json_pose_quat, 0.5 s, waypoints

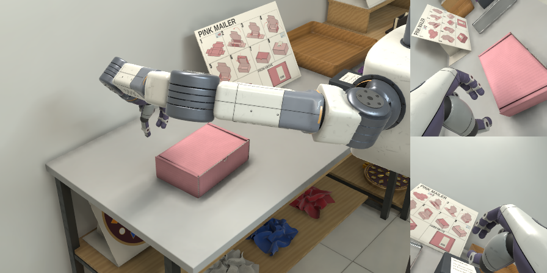R 304 -495 165, 84 14 -53, 54 -7 84, 29, tips 15 25 124, 23 69 125, 6 69 126, -10 40 66, -21 39 60. L 616 257 173, 2 0 -100, -6 100 0, 40, tips 15 -19 124, 23 -74 125, 6 -74 125, -10 -40 67, -21 -39 60. Base. Camera -285 1171 967, 52 -66 -54, -78 -62 0
{"right": {"position": [0.304, -0.495, 0.165], "rotation": [0.284, 0.617, 0.620, 0.392], "gripper": 0.029, "thumb": [0.015, 0.025, 0.124], "index": [0.023, 0.069, 0.125], "middle": [0.006, 0.069, 0.126], "ring": [-0.010, 0.040, 0.066], "little": [-0.021, 0.039, 0.060]}, "left": {"position": [0.616, 0.257, 0.173], "rotation": [0.008, -0.029, 1.000, -0.002], "gripper": 0.040, "thumb": [0.015, -0.019, 0.124], "index": [0.023, -0.074, 0.125], "middle": [0.006, -0.074, 0.125], "ring": [-0.010, -0.040, 0.067], "little": [-0.021, -0.039, 0.060]}, "base": [0.000, 0.000, 0.000]}

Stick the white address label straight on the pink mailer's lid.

{"right": {"position": [0.282, -0.517, 0.169], "rotation": [0.327, 0.627, 0.626, 0.328], "index": [0.023, 0.069, 0.126], "little": [-0.021, 0.039, 0.059]}, "left": {"thumb": [0.015, -0.019, 0.125], "middle": [0.007, -0.074, 0.125]}}
